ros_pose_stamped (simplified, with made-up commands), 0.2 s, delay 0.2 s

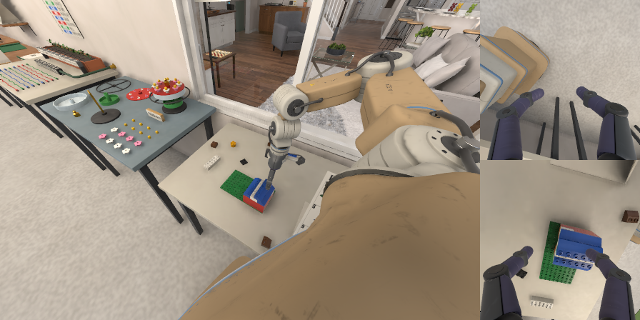R 268 -391 137, 1 0 -100, -43 90 0, 85, tips 0 -52 146, 0 50 147. L 277 342 133, 0 0 -100, 73 68 0, 51, tips 0 34 146, 0 -33 146. Base. Head -42 48. Camera 79 -52 645, 49 -45 -75, -67 -74 0
right_pose: {position: {x: 0.2679, y: -0.3910, z: 0.1367}, orientation: {x: -0.219, y: 0.976, z: 0.001, w: 0.003}}
right_gripper: {position: 0.0849}
right_thumb: {thumb_x: 0.0000, thumb_y: -0.0517, thumb_z: 0.1464}
right_index: {index_x: 0.0000, index_y: 0.0498, index_z: 0.1472}
left_pose: {position: {x: 0.2771, y: 0.3422, z: 0.1329}, orientation: {x: -0.397, y: -0.918, z: 0.000, w: 0.002}}
left_gripper: {position: 0.0511}
left_thumb: {thumb_x: 0.0000, thumb_y: 0.0343, thumb_z: 0.1462}
left_index: {index_x: 0.0000, index_y: -0.0334, index_z: 0.1464}
base: {forward: 0.0000, left: 0.0000, turn_left: 0.000}
head: {pan: -0.734, tilt: 0.839}

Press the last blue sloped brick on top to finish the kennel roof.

right_pose: {position: {x: 0.2826, y: -0.4876, z: 0.1188}, orientation: {x: -0.467, y: 0.884, z: 0.002, w: 0.001}}
right_gripper: {position: 0.1092}
right_thumb: {thumb_x: 0.0000, thumb_y: -0.0632, thumb_z: 0.1463}
right_index: {index_x: 0.0000, index_y: 0.0628, index_z: 0.1467}
left_pose: {position: {x: 0.2770, y: 0.3417, z: 0.1328}, orientation: {x: -0.397, y: -0.918, z: 0.001, w: 0.002}}
left_gripper: {position: 0.0517}
left_thumb: {thumb_x: 0.0000, thumb_y: 0.0337, thumb_z: 0.1454}
left_index: {index_x: 0.0000, index_y: -0.0330, index_z: 0.1462}
base: {forward: 0.0001, left: 0.0001, turn_left: 0.000}
